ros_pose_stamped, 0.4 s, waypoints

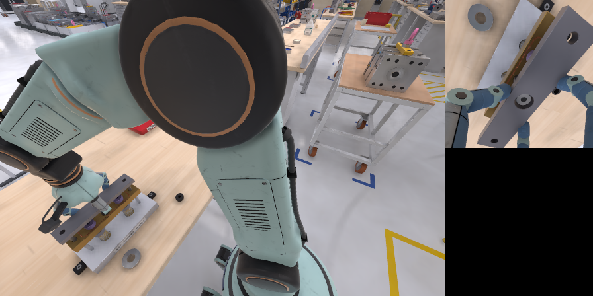R 411 66 1026, 12 -2 -99, 99 -11 13, 69, tips 0 -19 143, 43 34 146, -43 34 147. Base. Head -66 45. Camera 9 135 1467, 29 -65 -70, -92 -40 0
pose: {position: {x: 0.4107, y: 0.0664, z: 1.0259}, orientation: {x: 0.743, y: 0.667, z: 0.038, w: 0.050}}
gripper: {position: 0.0694}
thumb: {thumb_x: 0.0000, thumb_y: -0.0189, thumb_z: 0.1433}
index: {index_x: 0.0427, index_y: 0.0343, index_z: 0.1464}
middle: {middle_x: -0.0428, middle_y: 0.0336, middle_z: 0.1474}
base: {forward: 0.0000, left: 0.0000, turn_left: 0.000}
head: {pan: -1.156, tilt: 0.777}

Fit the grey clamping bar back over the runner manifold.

pose: {position: {x: 0.4099, y: 0.0661, z: 1.0217}, orientation: {x: 0.743, y: 0.667, z: 0.039, w: 0.051}}
gripper: {position: 0.0548}
thumb: {thumb_x: 0.0000, thumb_y: 0.0149, thumb_z: 0.1174}
index: {index_x: 0.0292, index_y: 0.0047, index_z: 0.1429}
middle: {middle_x: -0.0297, middle_y: 0.0040, middle_z: 0.1440}
